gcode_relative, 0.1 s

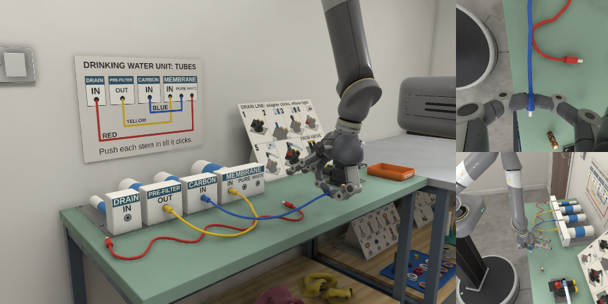R 462 45 54, 18 11 -98, 96 20 20, 6, tips 0 -17 157, 30 126 156, 0 12 159, -30 126 155. Camera -271 606 356, 92 -34 -21, -35 -94 -1

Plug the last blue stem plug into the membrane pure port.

G91 G1 X6.1 Y8.3 Z3.3 A0.8 B-0.2 C5.5 S0.0
